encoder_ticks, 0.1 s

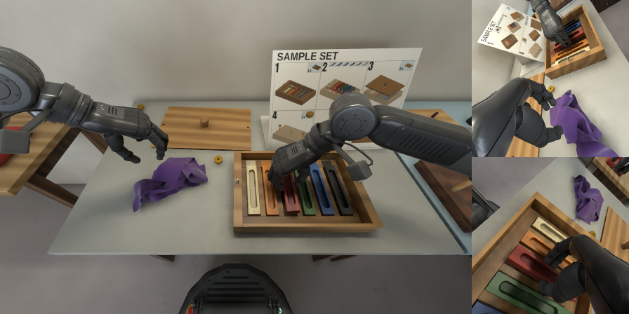R joints 93 54 -83 121 101 -71 -25, 383 -143 51, -4 -19 -98, -1 98 -19, 26, tips 15 26 124, 23 68 125, 6 67 126, -10 43 55, -22 42 51. L joints 70 62 -37 122 102 -83 -14, 401 202 153, 0 0 -100, -34 94 0, 35, tips 15 -22 125, 24 -72 125, 6 -72 125, -10 -41 66, -21 -39 59. Torso joints 176. Base. Head 0 43. Camera 160 0 468, 60 0 -80, 0 -100 0
3105,2664,1109,3420,3192,1243,1758,26,15,26,124,23,68,125,6,67,126,-10,43,55,-22,42,51,2846,2759,1630,3440,3210,1102,1888,35,15,-22,125,24,-72,125,6,-72,125,-10,-41,66,-21,-39,59,176,0,0,2048,2047,2538

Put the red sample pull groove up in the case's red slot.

3099,2663,1108,3417,3193,1246,1745,12,16,38,121,23,63,124,6,60,124,-10,44,55,-21,41,52,2846,2759,1630,3440,3210,1102,1888,35,15,-22,125,24,-71,124,6,-72,125,-10,-41,65,-21,-39,60,176,0,0,2048,2045,2538
